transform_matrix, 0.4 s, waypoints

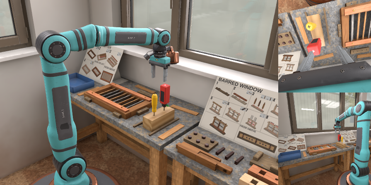R 436 -400 261, 0 1 -100, 54 84 1, 70. Camera -942 -546 797, 90 17 -41, 18 -98 -1
matrix: -0.841 0.541 0.004 0.436 0.541 0.841 0.005 -0.400 0.000 0.006 -1.000 0.261; gripper: 0.070

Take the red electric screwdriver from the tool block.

matrix: -0.815 0.580 -0.003 0.416 0.580 0.815 -0.004 -0.438 0.001 -0.005 -1.000 0.245
